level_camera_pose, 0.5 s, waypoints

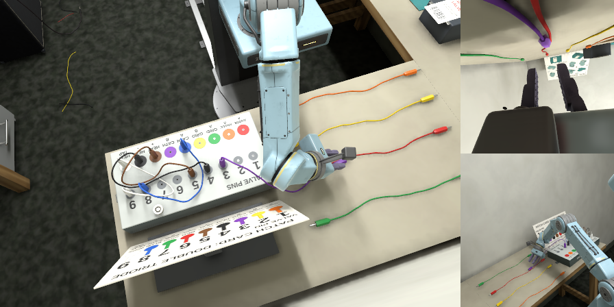R 222 727 296, 79 57 25, -30 -1 95, 27. Camera 780, -6 91 42, 100 7 0
R555682324579557525470499595027

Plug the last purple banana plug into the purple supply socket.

R559691326580557521476499597018
